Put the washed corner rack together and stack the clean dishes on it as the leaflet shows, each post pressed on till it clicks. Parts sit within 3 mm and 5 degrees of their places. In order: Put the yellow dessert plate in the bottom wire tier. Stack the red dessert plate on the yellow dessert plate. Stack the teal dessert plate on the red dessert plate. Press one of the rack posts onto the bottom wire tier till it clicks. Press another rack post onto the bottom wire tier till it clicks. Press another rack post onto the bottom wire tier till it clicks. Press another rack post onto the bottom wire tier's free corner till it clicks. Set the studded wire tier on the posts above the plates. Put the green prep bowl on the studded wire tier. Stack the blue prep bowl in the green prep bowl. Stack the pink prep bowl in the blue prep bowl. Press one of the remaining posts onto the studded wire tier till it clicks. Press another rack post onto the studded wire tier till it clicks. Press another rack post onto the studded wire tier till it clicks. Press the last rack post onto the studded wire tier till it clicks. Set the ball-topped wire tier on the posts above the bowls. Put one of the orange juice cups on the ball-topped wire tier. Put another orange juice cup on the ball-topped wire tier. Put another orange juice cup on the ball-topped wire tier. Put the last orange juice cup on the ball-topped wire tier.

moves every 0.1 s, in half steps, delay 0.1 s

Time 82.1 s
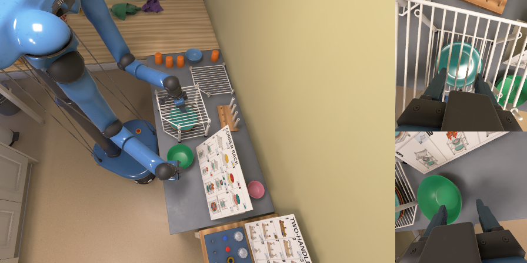C564 R494778328524592530508529405064e417720359 L497755412524597507527501404061e419715454

hold
hold
L500512500
L502522501
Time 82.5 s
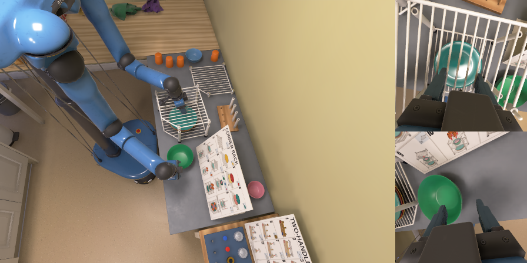C564 R494778328524592530508529405064e417720359 L497756412524597507527500404061e420715454

L501522503
L499518502
L500518500
L500516500
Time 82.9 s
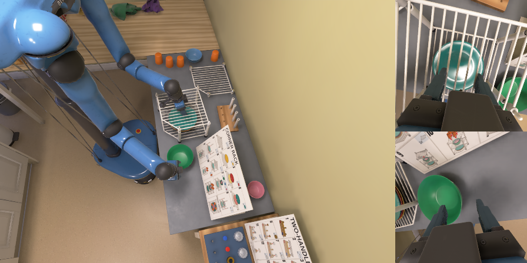C564 R494778328524592530508529405064e417720359 L498761412524597507527500404061e419715455

L498514499
L498514499
hold
hold
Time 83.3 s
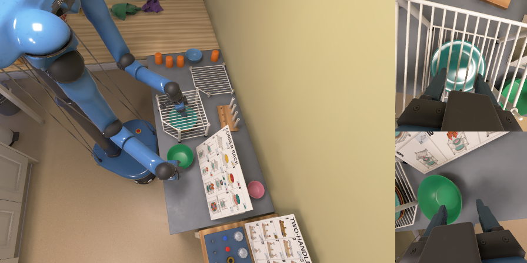C564 R494778328524592530508529405064e417720359 L498765412525597507527500404061e419715455

L499502502
hold
L500504500500500500510
L500504500500500500506
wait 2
